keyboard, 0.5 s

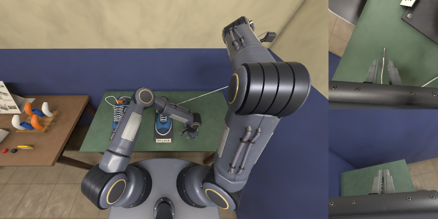R 395 326 432, 63 77 -9, -14 0 -99, 3. L 170 756 312, 0 100 0, -44 0 90, 20. Base. Head 0 54. Camera 802, 0 81 59, 100 0 0

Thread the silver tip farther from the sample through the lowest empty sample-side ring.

R> x3 L> f13
